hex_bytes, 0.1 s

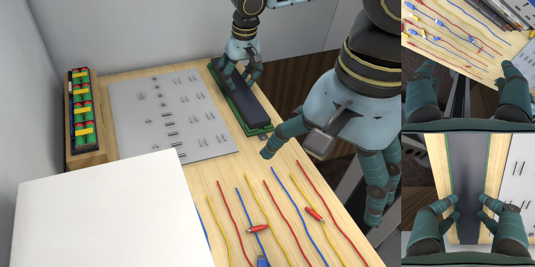R 104 508 679, 0 100 0, -95 0 -30, 33, tips 18 -24 131, 19 25 131, -19 25 131, -19 -24 131. L 145 293 218, 0 100 0, -73 0 68, 112, tips 19 66 131, 19 -66 131, -19 -66 131, -19 66 131. Base. Camera 561, 0 73 69, 100 0 0

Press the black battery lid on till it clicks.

800800800800800800C7780080E8008007EE8008007EE800800812800800800800800800800000800800800800800800800800800800800800800800800
